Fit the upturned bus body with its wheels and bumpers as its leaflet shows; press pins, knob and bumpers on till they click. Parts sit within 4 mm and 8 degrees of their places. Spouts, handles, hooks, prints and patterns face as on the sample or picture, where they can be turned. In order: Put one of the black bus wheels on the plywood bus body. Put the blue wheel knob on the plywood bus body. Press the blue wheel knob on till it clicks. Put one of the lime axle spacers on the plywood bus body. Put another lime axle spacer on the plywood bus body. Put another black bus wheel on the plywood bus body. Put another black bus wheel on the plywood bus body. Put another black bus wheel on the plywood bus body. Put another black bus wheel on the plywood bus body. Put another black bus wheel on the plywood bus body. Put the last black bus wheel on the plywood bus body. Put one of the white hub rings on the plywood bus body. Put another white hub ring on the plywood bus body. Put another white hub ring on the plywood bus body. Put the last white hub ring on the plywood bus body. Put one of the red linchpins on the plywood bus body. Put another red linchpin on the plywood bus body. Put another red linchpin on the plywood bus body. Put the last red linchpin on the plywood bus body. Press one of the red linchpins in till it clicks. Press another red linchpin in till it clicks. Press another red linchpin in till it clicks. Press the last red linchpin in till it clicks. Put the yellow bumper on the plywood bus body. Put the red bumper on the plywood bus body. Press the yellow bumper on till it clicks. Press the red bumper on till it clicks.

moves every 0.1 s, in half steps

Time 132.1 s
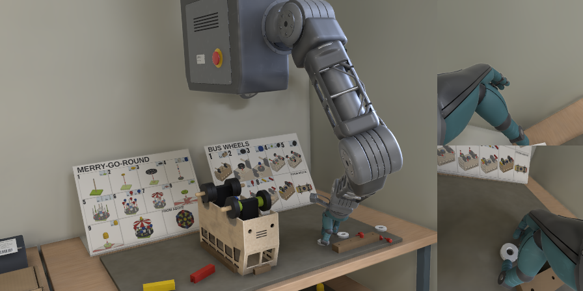C511 R572638576474596506523500597029t516516607i516578607m506544574r490540566e574547471 L602504660500600500411500455096t515512623i521394624m504394625r487393622e526519684

R500524500
R500514500
R500506500
hold
Rt499499500
hold
Rt500505500i501494501
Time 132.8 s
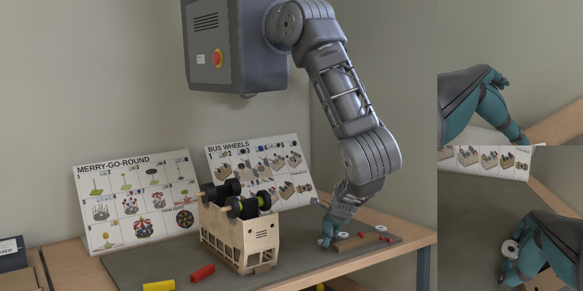C511 R572640576474596506523500597030t517516607i516578607m506544574r490540566e574548472 L602504660500600500411500455096t515512623i521394624m504394625r487393622e526519684

Rt501512500i501488501
Ri501489500
R500502502t500503499i500499499
Rt500503498i501498497m500500497r500500498
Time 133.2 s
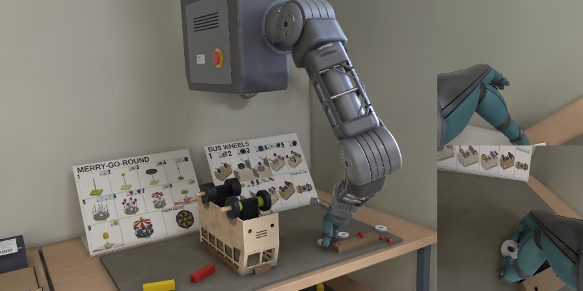C511 R573640576474596506523500597019t517523607i517570608m506544574r490540566e574548472 L602504660500600500411500455096t515512623i521394624m504394625r487393622e526519684

Rt500505498i501496497r500500497
Rt500504499i501496499m500500497
Ri500497500m500500497r500500497
Rt500502500m500500497r500500497
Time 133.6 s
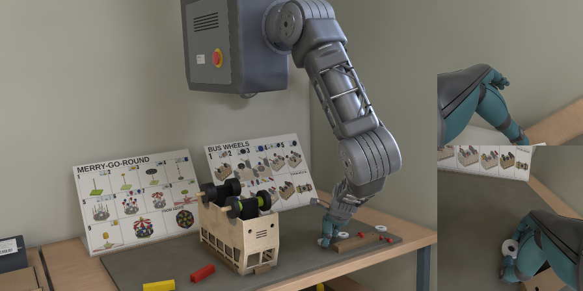C511 R572641576474596506523500597019t517523606i517570607m506544571r490540563e574548473 L602504660500600500411500455096t515512623i521394624m504394625r487393622e526519684

Rm500500497
Rm500500497r500501498
Rr500501498
hold
hold
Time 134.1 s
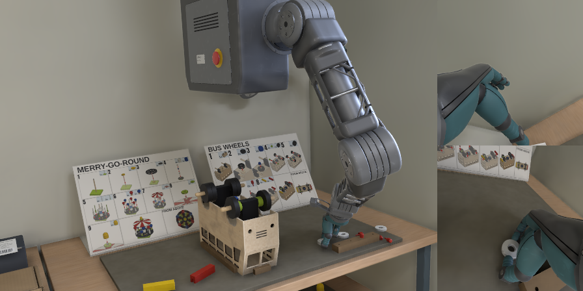C511 R572641576474596506523500597019t517523606i517570607m506544567r490541559e574548472 L602504660500600500411500455096t515512623i521394624m504394625r487393622e526519684

hold
R498472500
R492442500500498498500
R476414498501496488500
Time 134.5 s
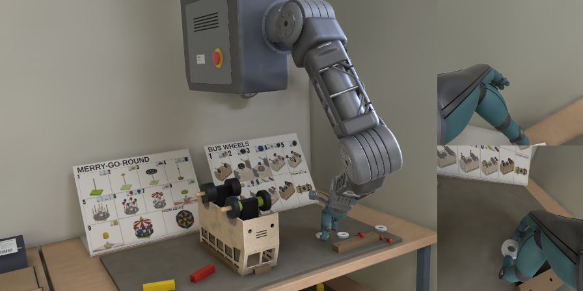C511 R572633576475597506522500598019t517523607i517570607m506544567r490541559e574547470 L603504660500600500411500455096t515512623i521394624m504394625r487393622e526519684

R459402498502492478500
R442396500503490472500t500503499
R436398498504488466500t500504499i501496499m500501499r500501499
R431402497505488464500m500501498
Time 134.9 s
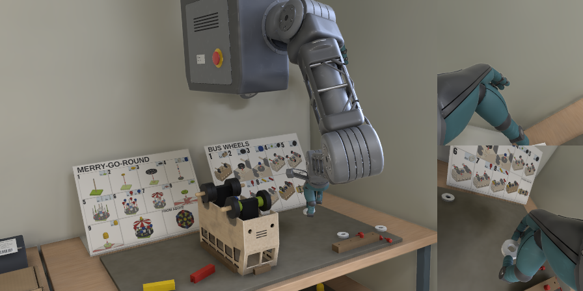C511 R561612575496600507514493599019t517523606i517570607m506544566r490542558e562544461 L603504660500600500411500455096t515512623i521394624m504394625r487393622e526519684

R427408496505488462500t500505498i501495498m500501497r500501498
R426416498504488462500t500506498i500494498
R424424497504486462500e426484483
R420432496504486462500m500500499e425480485
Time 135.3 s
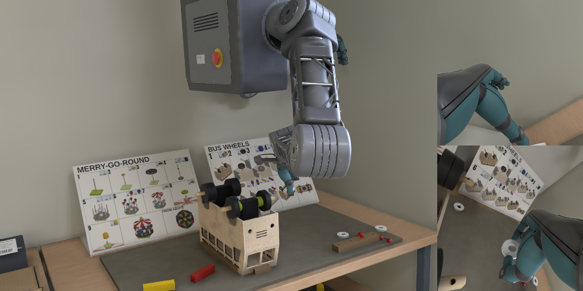C511 R546595575521597511503488599019t517524606i517570607m507545563r490543557e546540456 L602504660500600500411499455096t515512623i521394624m504394625r487393622e526519684

R419440496505486462500t501505499i501495499r500501499e423474487
R415450495505488462500t501504499i501496499e420470488
R410460496504486460500t500502499i500498499e426468491
R406468495504486460500m500500502r500499501e435470496
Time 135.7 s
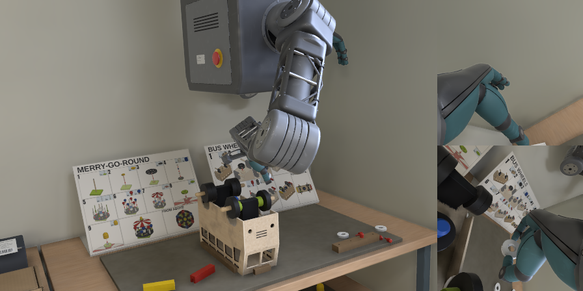C511 R530584574545588517490486598019t517524606i517570607m507545563r490544556e530535454 L602504660500600500411499455096t515512623i521394624m504394625r487393622e526519684

R404474494504486460500r500499502e446476501
R403482494506486460500m500499502
R401488493505486462500
R400494495505486462500
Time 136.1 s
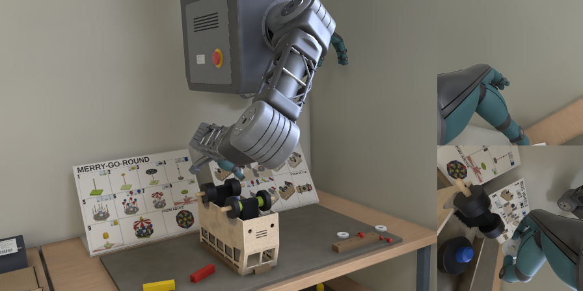C511 R510580573565572525477487596019t517524606i517571607m507544565r490543558e521531455 L602504660500600500411499455096t515512623i521394624m504394625r487393622e526519684

R396500494504488462500
R394504494506488460500
R390508495505486462500m500500501r500499501
R388514494504486462500i500497500
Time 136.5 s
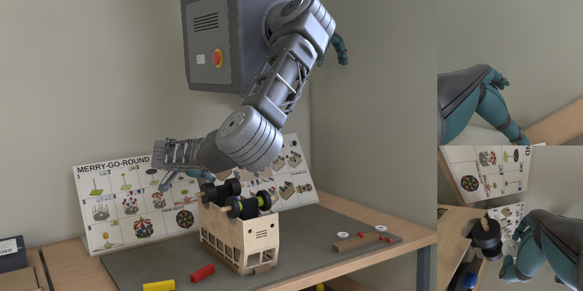C511 R489580572579551534465491593018t517524606i517571607m507544566r490542558e514534462 L603504660500600500411500455096t515512623i521394624m504394625r487393622e526519684

R390524495503486464500
R416552497505488466500
R452574500504490470500t501503499i501496498m500500499r500501499
R494568507502492478500t500502500
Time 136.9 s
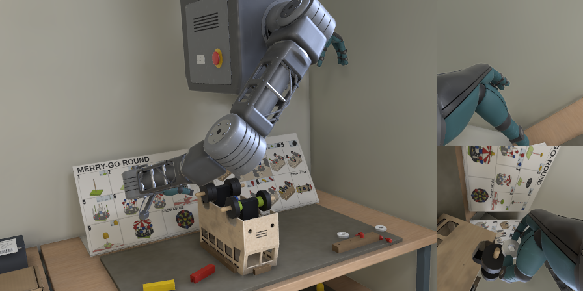C511 R474590572586530542457497590018t517524606i517570607m507544566r490542558e508539475 L602504660500600500411500455096t515512623i521394624m504394625r487393622e526519684

R517544513499494487500t500503499
R521522507t500504499i500496499m500501499r500500499
Rt500502499i500498500
hold
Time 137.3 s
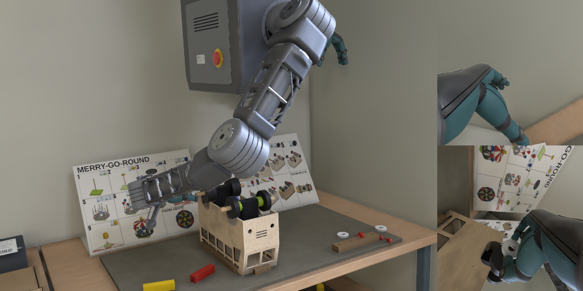C511 R477594573586527543455499589019t517524606i517570607m507545564r490542557e509541478 L602504660500600500411500455096t515512623i521394624m504394625r487393622e526519684

R498500500500500500500m500500501r500500501
hold
hold
R503500503500502502500
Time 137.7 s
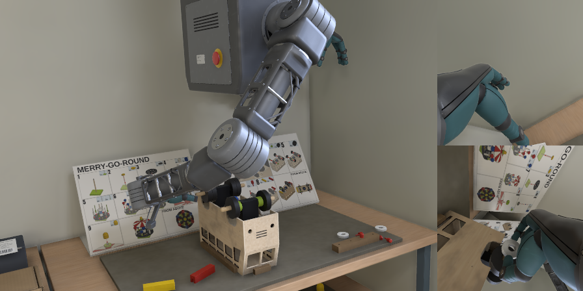C511 R477594573586527543455499590019t517524606i517571608m507545565r490542558e509541478 L602504660500600500411500455096t515512623i521394624m504394625r487393622e526519684

R509502504500504502500
R513500507
R516500508
R526500513
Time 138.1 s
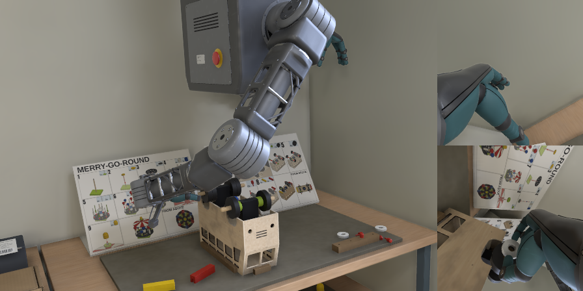C511 R480594575587528542457499590019t517524606i517571608m507545565r490542558e510542478 L602504660500600500411500455096t515512623i521394624m504394625r487393622e526519684

R533502517
R529500516
R518500511
R509500504
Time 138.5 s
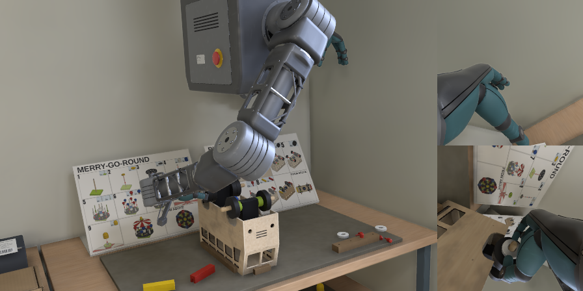C511 R485594578587528542457499590019t517524606i517570608m507545565r490542558e512543477 L602504660500600500411500455096t515512623i521394624m504394625r487393622e526519684

R505500503
hold
hold
hold
Rt500501500i500498500
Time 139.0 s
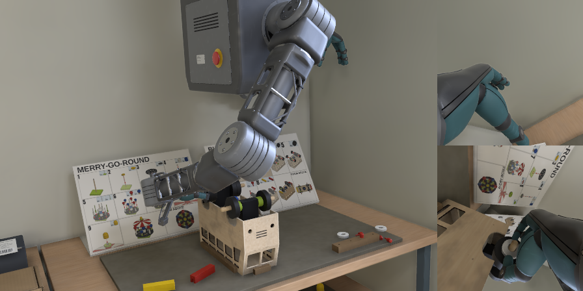C511 R485594578587528542457499590019t517524606i517571608m507545565r490542558e512543477 L602504660500600500411500455096t515512623i521394624m504394625r487393622e526519684

Rt500501500i500499500
Rt500498500i500502500
Rt499495501i499505500
R500500500t498494501i499506500m500499502r500499502
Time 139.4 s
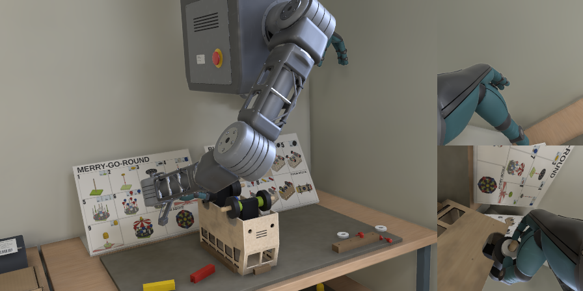C511 R485594578587528542457499590024t517520607i516573608m507545566r490542558e512543477 L602504660500600500411500455096t515512623i521394624m504394625r487393622e526519684

Rt499495500i499506500m500499505r500499505
Rt498497500m500500506r500499505
Rt500499499m500500506r500499505
hold
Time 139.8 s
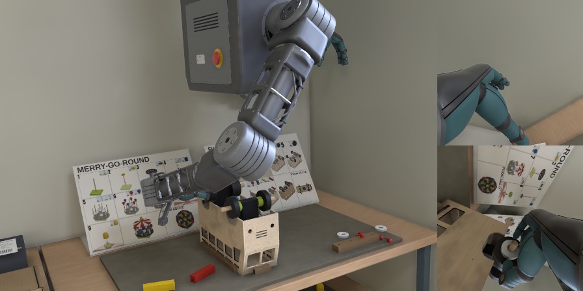C511 R485594578587528542457499590029t515517607i516578608m507544572r490541564e512543477 L602504660500600500411500455096t515512623i521394624m504394625r487393622e526519684

Rt501500500r500499502
Rm500500501
Rr500500501
Ri500500499
R489494495t500499500i500501499
R469480484i500501500
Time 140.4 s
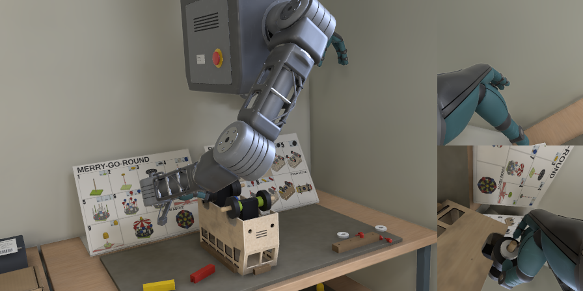C511 R484594577587528542457499590029t516517607i516578607m506544574r490540566e512543477 L603504660500600500411500455096t515512623i521394624m504394625r487393622e526519684

R477460478499502506500i500500501
R519444482498506514500
R567440494500510523500i500499500
R596446506499512527500
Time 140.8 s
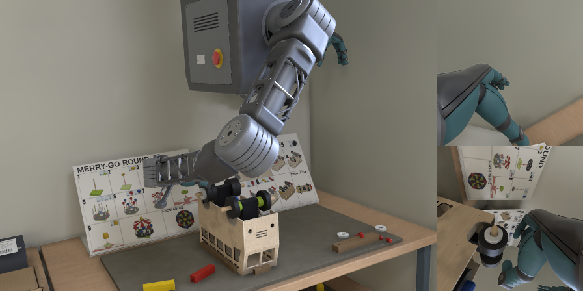C511 R490583574585538537462495592030t516516607i516578608m506544574r490540566e513539469 L603504660500600500411500455096t515512623i521394624m504394625r487393622e526519684

R606454513500512531500e528476445
R610460515500514533500
R610464515500514533500
R607470517500516533500
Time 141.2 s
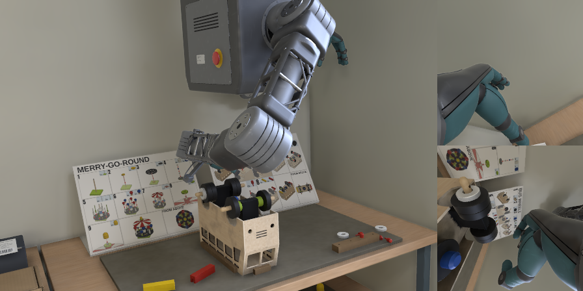C511 R512576577577557529472488595030t516516607i516578607m506544574r490540566e518534459 L602504660500600500411500455096t515512623i521394624m504394625r487393622e526519684

R605476516499516535500
R603484516499516537500
R602490514499516535500
R600500513499516535500
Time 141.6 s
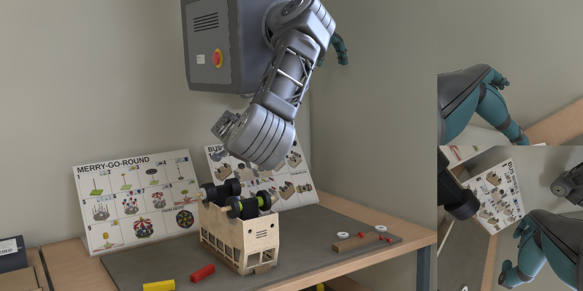C511 R532574580563575521487484598030t516516607i516578607m506544574r490540566e520532457 L602504660500600500411500455096t515512623i521394624m504394625r487393622e526519684

R597510514501516535500e530528514
R593524515501514537500
R587536514499514537500
R582548511499516537500
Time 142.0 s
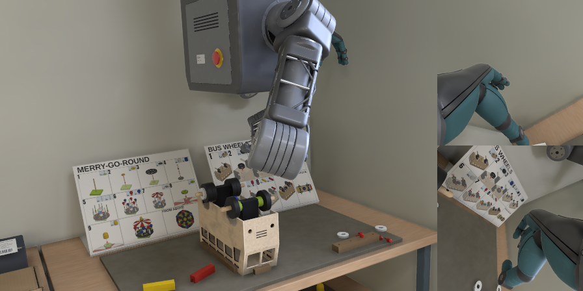C511 R550580582543589515502482598030t516516607i516578607m506544574r490540566e527539460 L603504660500600500411500455096t515512623i521394624m504394625r487393622e526519684

R578556511499516537500
R576564509499516537500
R574568510499514537500
R572574508499514537500
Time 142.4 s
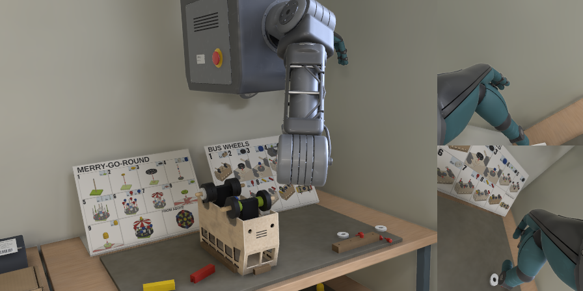C511 R565594584521597511516486598030t516516607i516578607m506544574r490540566e539546465 L602504660500600500411500455096t515512623i521394624m504394625r487393622e526519684

R572578510499516537500
R570584508499516537500
R568588509499514535500
R570590508499514535500
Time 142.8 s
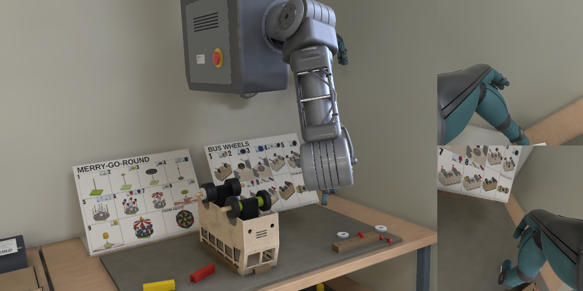C511 R578612586497600509529492595030t516516607i516578607m506544574r490540566e553551471 L602504660500600500411500455096t515512623i521394624m504394625r487393622e526519684

R568592507500514533500
R566594509501514529500
R552586507500510523500
R532566504500506516500
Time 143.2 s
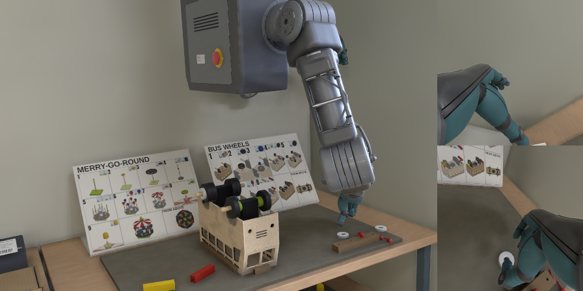C511 R590630588478597510538499592030t516516607i516578607m506544574r490540566e565553479 L603504660500600500411500455096t515512623i521394624m504394625r487393622e526519684

R515540500499504510500
R504516499
R500504500
hold
hold
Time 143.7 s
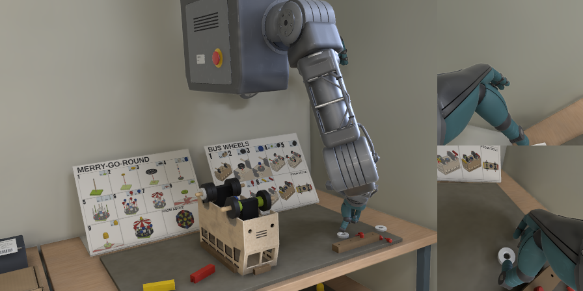C511 R591633588475596510539501592030t516516607i516578607m506544574r490540566e568554481 L602504660500600500411500455096t515512623i521394624m504394625r487393622e526519684

R498512500
R498524500
R498532500
R500530500
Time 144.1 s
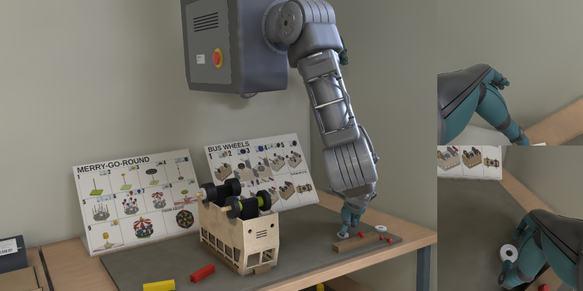C511 R591637587475596510539501592030t516516607i516578607m506544574r490540566e568554482 L602504660500600500411500455096t515512623i521394624m504394625r487393622e526519684

R500524500
R500514500
hold
hold
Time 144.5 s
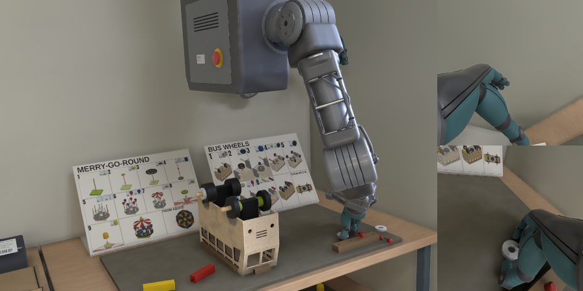C511 R591640587476596510539501592030t516516607i516578607m506544574r490540566e568555484 L602504660500600500411500455096t515512623i521394624m504394625r487393622e526519684

hold
Rt501512499i501488500
hold
R500502500t501507500i501497500
Rt500500499i500500499m500500499r500500499
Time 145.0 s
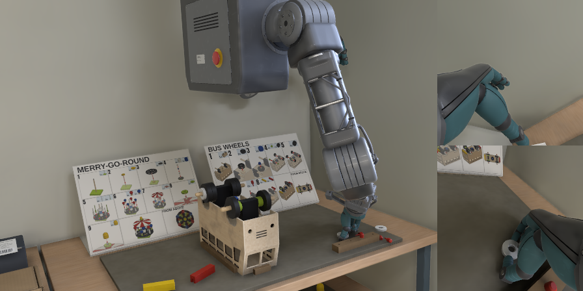C511 R591641587476596510539501592019t517523607i517570608m506544574r490540566e568555484 L602504660500600500411500455096t515512623i521394624m504394625r487393622e526519684

R500502500t500503499i500498498m500500497r500500497
Rt500504498i501494497
Ri501495498m500500497r500500497
Rt500506499i501493499m500500497r500500497
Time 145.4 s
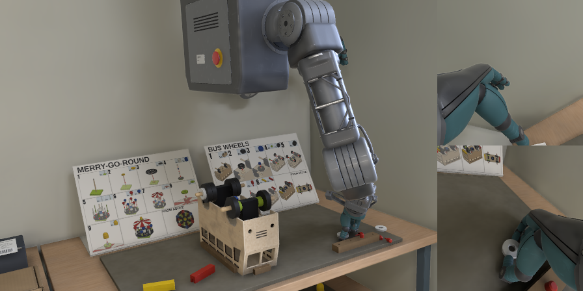C511 R591641587476596510539501592018t517524606i517570606m506544571r490540563e568555484 L602504660500600500411500455096t515512623i521394624m504394625r487393622e526519684

Rm500500497
Rm500500497r500500497
Rt501507498m500500497r500500497
R498486500m500500497
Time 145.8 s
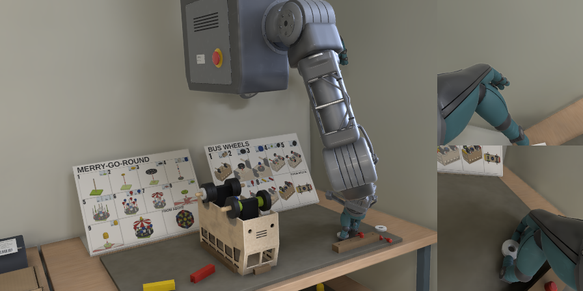C511 R591641587476596510539501592018t517524606i517570608m507544567r490541559e568555484 L602504660500600500411500455096t515512623i521394624m504394625r487393622e526519684

R496460501m500500497r500501498
R483430504500496494500
R463410509498490485500t500507498i501493497m500501498r500501498
R441402512497486479500
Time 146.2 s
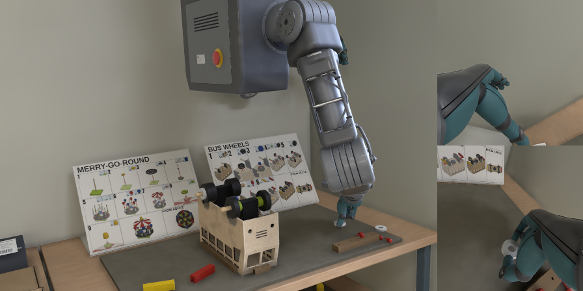C511 R587628588480598509536499593018t517524606i517570608m507544564r490542557e564554479 L603504660500600500411500455096t515512623i521394624m504394625r487393622e526519684

R433404514496484474500
R426408514495484470500m500500499r499502499
R421412517496482468500
R417416518496482468500
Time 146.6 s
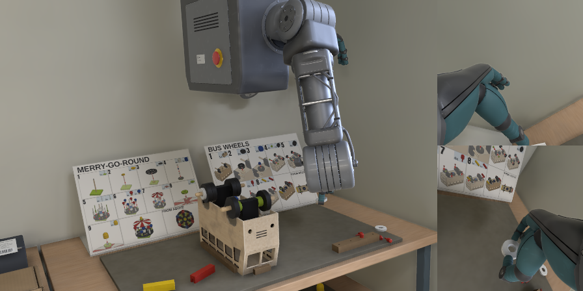C511 R573609591499600505525496597019t517524606i517570608m507545563r490543555e554553476 L602504660500600500411499455096t515512623i521394624m504394625r487393622e526519684

R420420515494480466500
R420422513494480466500
R421426511494480466500
R421432509494480466500
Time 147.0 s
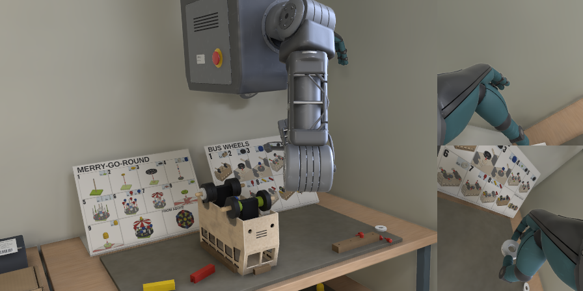C511 R558593593523597503510495599018t517524606i517570608m507545563r489544555e543554478 L602504660500600500411499455096t515512623i521394624m504394625r487393622e526519684

R420436506494480466500
R417442502496480466500
R414448497496480466500
R412456488494480466500
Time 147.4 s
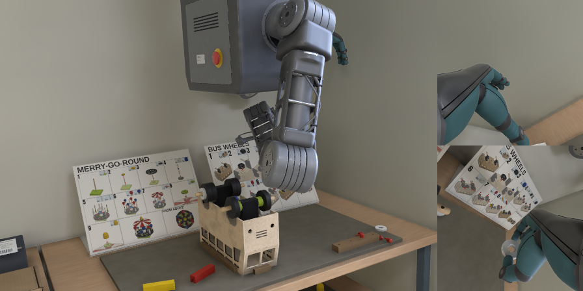C511 R542580594545589505495497600018t517524606i517570608m507545563r489544555e534553480 L602504660500600500411500455096t515512623i521394624m504394625r487393622e526519684

R410464481494480466500
R410476471494480466500
R411490459494480466500e486486476
R417504446494480466500
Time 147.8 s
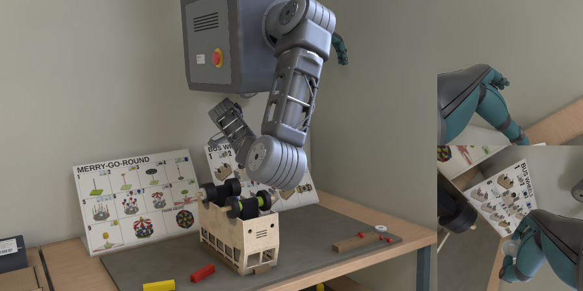C511 R524574588564576509481504598018t517524606i517570608m507545563r489544555e528550477 L602504660500600500411499455096t515512623i521394624m504394625r487393622e526519684

R422516435494480466500
R428522426496480466500
R434528419496480466500
R440534412494482466500
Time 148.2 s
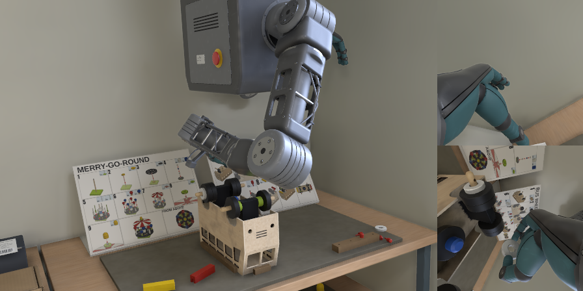C511 R510577574579559518469513594018t517524606i517570608m507545563r489544555e530546468 L602504660500600500411499455096t515512623i521394624m504394625r487393622e526519684

R446538406494482466500
R451540401494480466500e522486470
R456544398496482468500
R462548399495484470500
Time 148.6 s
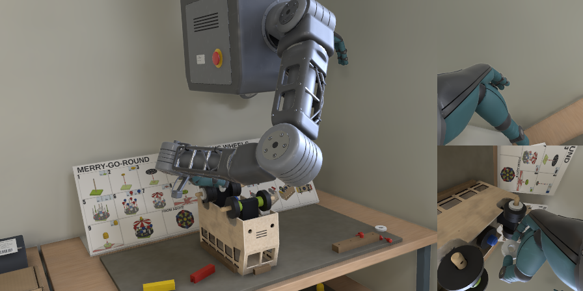C511 R499584554588539527461524589018t517524606i517570608m507545563r489544555e533543462 L603504660500600500411500455096t515512623i521394624m504394625r487393622e526519684

R466550398494484474500
R479546414495488478500
R498540444498492485500
R506526475498496491500
